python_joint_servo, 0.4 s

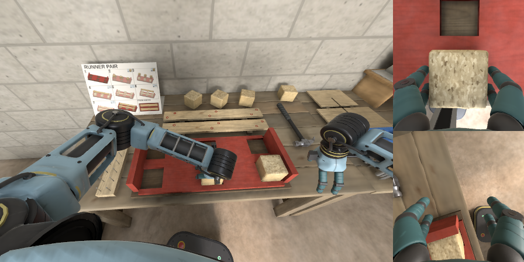R joints 75 66 -83 112 -112 101 45, 437 -353 124, 0 -34 -94, -100 0 0, 102, tips 19 -59 131, 19 59 131, -19 59 132, -19 -59 131. L joints 72 19 -100 112 -129 91 25, 390 18 41, 31 11 -94, 30 -95 -1, 103, tips 19 60 131, 19 -60 131, -19 -60 131, -19 59 131. Torso joints 711. Base. Head 14 49. Camera 129 17 595, 63 16 -76, 24 -97 0
right.servo_j([1.314, 1.148, -1.447, 1.953, -1.954, 1.760, 0.786])
right.gripper.move(0.102)
right.move_thumb(0.019, -0.059, 0.131)
right.move_index(0.019, 0.059, 0.131)
right.move_middle(-0.019, 0.059, 0.132)
right.move_ring(-0.019, -0.059, 0.131)
left.servo_j([1.257, 0.325, -1.739, 1.954, -2.259, 1.589, 0.428])
left.gripper.move(0.103)
left.move_thumb(0.019, 0.060, 0.131)
left.move_index(0.019, -0.060, 0.131)
left.move_middle(-0.019, -0.060, 0.131)
left.move_ring(-0.019, 0.059, 0.131)
torso.move(0.711)
base.move(0.000, 0.000, 0.000)
head.move(0.244, 0.861)

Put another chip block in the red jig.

right.move_index(0.019, 0.060, 0.131)
right.move_middle(-0.019, 0.059, 0.131)
right.move_ring(-0.019, -0.060, 0.131)
left.servo_j([1.325, 0.336, -1.656, 2.018, -2.160, 1.672, 0.421])
left.gripper.move(0.102)
left.move_index(0.019, -0.059, 0.131)
left.move_ring(-0.019, 0.060, 0.131)
